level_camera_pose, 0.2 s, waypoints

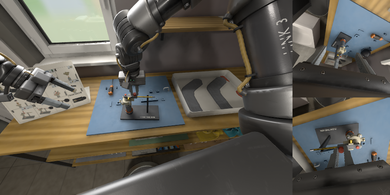R -61 366 344, 0 100 3, -100 0 -9, 16. L -317 299 259, 54 83 16, -28 0 96, 87. Base. Head -16 50. Camera 1400, 0 76 65, 100 0 0
R485592336500600503400500491016 L421575315554583516472500596087 B500500500 E500500

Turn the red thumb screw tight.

R485592336500600503401500511000
